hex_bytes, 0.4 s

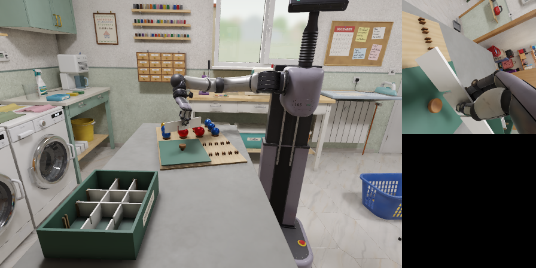R -72 292 953, -17 98 -13, 54 -2 -84, 1, tips 13 32 105, 20 45 105, 5 46 105, -9 35 51. Base. Camera 1315, 1 34 94, 100 -2 0

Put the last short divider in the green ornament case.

58D7078878BE80BB94FF5800800800800800800800800800800800800800800800
